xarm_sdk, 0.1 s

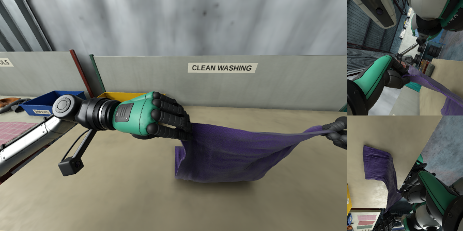R 348 -253 1126, 16 92 -35, -34 -28 -90, 0, tips 14 41 124, 23 50 126, 3 50 126, -13 47 122, -28 49 110. L 342 7 1104, 27 -82 -50, 50 57 -65, 0, tips 14 -36 125, 19 -53 126, 4 -50 126, -13 -47 122, -28 -49 110. Base. Head 6 24. Camera 171 9 1268, 82 9 -56, 10 -100 -2
right.set_servo_cartesian([348.1, -252.6, 1125.9, -111.4, 15.6, -16.0])
right.set_gripper_position(0)
right.move_thumb(14.3, 40.9, 124.3)
right.move_index(22.8, 50.4, 125.7)
right.move_middle(3.0, 49.6, 125.7)
right.move_ring(-12.7, 47.0, 121.8)
right.move_little(-27.7, 48.8, 109.6)
left.set_servo_cartesian([342.4, 7.3, 1103.8, -127.7, 34.4, 174.4])
left.set_gripper_position(3)
left.move_thumb(14.1, -36.2, 125.2)
left.move_index(19.2, -53.1, 126.2)
left.move_middle(4.4, -50.0, 125.9)
left.move_ring(-12.5, -47.2, 122.0)
left.move_little(-28.0, -49.1, 109.6)
base.move(0.0, 0.0, 0.0)
head.move(5.6, 24.1)

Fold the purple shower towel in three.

right.set_servo_cartesian([358.6, -252.8, 1125.5, -111.6, 16.1, -17.6])
right.move_thumb(17.2, 61.8, 115.6)
right.move_index(19.7, 36.8, 119.8)
right.move_middle(4.0, 44.8, 123.4)
right.move_ring(-12.7, 46.9, 121.8)
right.move_little(-27.5, 49.7, 109.5)
left.set_servo_cartesian([352.8, 7.5, 1103.3, -128.8, 33.7, 174.8])
left.set_gripper_position(0)
left.move_thumb(17.0, -59.7, 115.3)
left.move_index(19.4, -38.3, 120.3)
left.move_middle(4.4, -42.8, 122.1)
left.move_ring(-12.5, -47.0, 121.9)
left.move_little(-27.9, -49.0, 109.6)
base.move(-0.1, 0.0, 0.0)
